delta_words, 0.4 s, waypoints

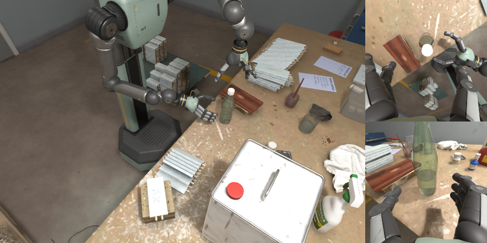R 161 851 819, 96 27 -8, -8 0 -100, 109, tips 0 -64 145, 23 62 146, 0 62 146, -23 62 146. L 232 667 832, -1 100 2, -98 0 -20, 126, tips 0 74 145, 23 -103 129, 0 -72 147, -23 -102 129. Camera 938, 1 76 65, 100 -1 0

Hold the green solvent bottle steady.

R right 0 tipaway 0 close 1t500500500i500500500m500500500r500500500 L right 6 down 2 near 8 tipnear 1 cw 3t500500500i500499500m500500501r500500500
